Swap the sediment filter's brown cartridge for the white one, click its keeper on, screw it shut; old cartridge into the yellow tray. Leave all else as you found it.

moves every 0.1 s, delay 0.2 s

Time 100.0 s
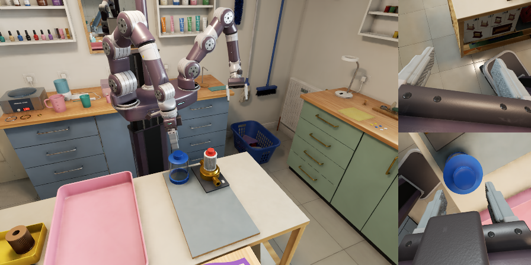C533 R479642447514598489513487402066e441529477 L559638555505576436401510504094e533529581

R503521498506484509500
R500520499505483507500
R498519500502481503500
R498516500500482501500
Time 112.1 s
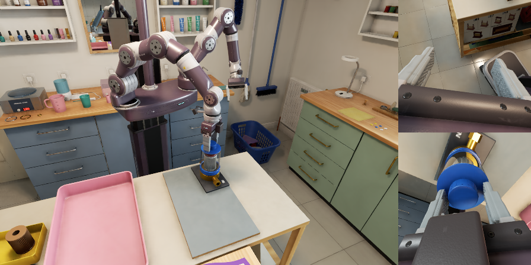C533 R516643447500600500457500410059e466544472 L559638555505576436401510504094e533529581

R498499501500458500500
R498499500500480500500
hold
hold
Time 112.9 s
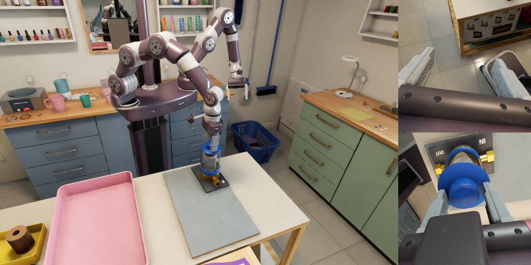C533 R517643447500600500536500407045e467544472 L559638555505576436401510504094e533529581

R499499500500500500490
R499499500500515500490
R499499500500537500500
R499499499500552500500
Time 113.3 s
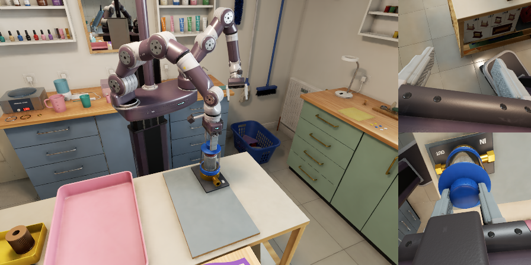C533 R516643447500600500534500406044e467544472 L559638555505576436401510504094e533529581

R499499499499556500500
R499499499499557500500
R499499498499557500500
R499499498499557500500
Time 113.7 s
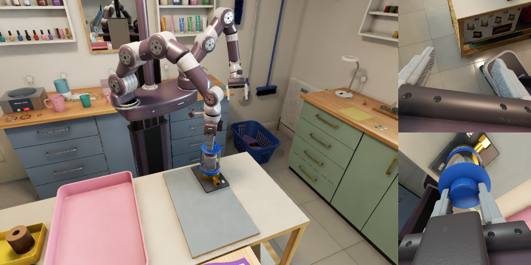C533 R516643448500600500472501404044e467544472 L559638555505576436401510504094e533529581

R498499497499557500500
R498499497499557500500
R498499497499557500500
R497499497499557500500
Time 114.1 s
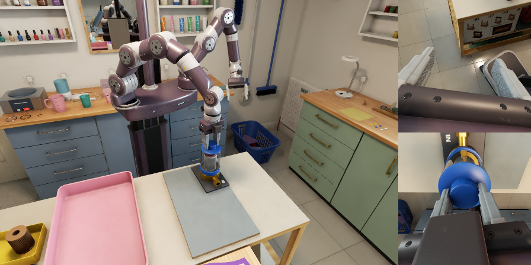C533 R517643448501600501410501456044e467544472 L559638555505576436401510504094e533529581

R497499497499557501500
R497499497499557501500
R496499497499557501500
R496499497500557501500
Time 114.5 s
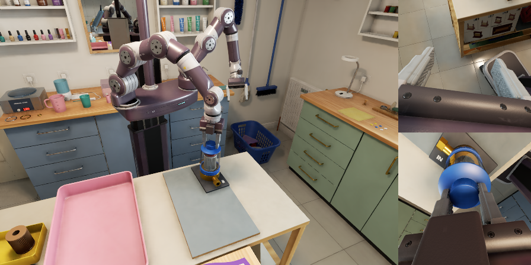C533 R517643448501600501407501537044e467544472 L559638555505576436401510504094e533529581

R496499497500557501500
R496499498500557501500
R496500498500557501500
R495500499500542501500
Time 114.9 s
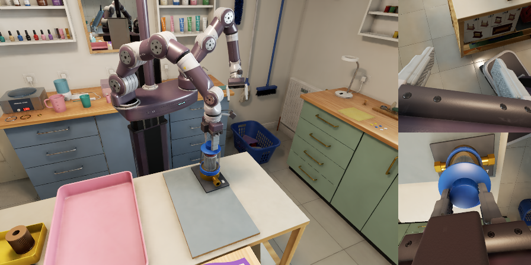C533 R517643448501600500474500597044e466544472 L559638555505576436401510504094e533529581

R495499499500520501500
hold
hold
R498499500500500500500
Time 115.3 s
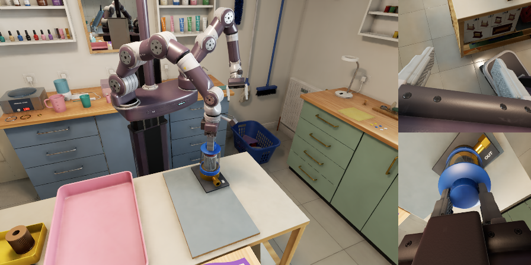C533 R517643447501600500522500598044e466544472 L559638555505576436401509504094e533529581

hold
hold
hold
hold
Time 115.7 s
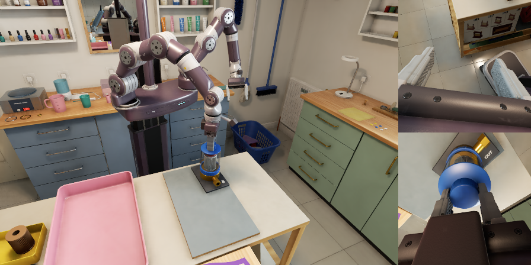C533 R518643447501600500523500597044e467544472 L559638555505576436401510504094e533529581

R498499500500500500500
hold
hold
hold
R499499500
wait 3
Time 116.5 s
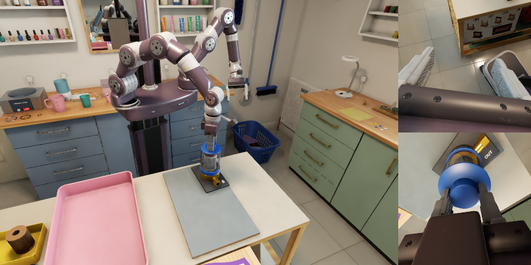C533 R518643447501600500524500597044e467544472 L559638555505576436401510504094e533529581

R498499500500500500515
hold
hold
hold
R498499501500496500500
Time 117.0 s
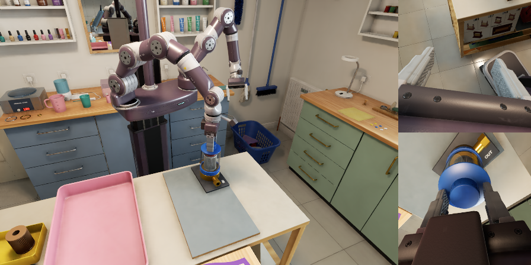C533 R518643447501600500524500597059e467544472 L559638555505576436401510504094e533529581

R497499500500476501500
R495499499500455501500
R496499499500445500500
R497499500500444500500
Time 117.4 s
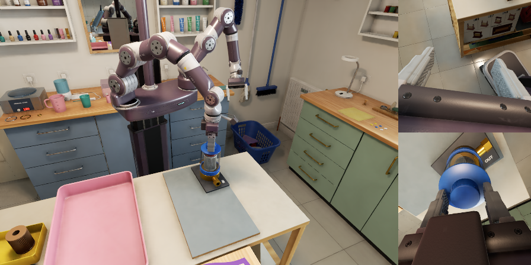C533 R517643447500600500491500600059e467544472 L559638555505576436401510504094e533529581

R498499501500443500500
R499499501500443500500
R499499500501443500500
R499499500501443500500
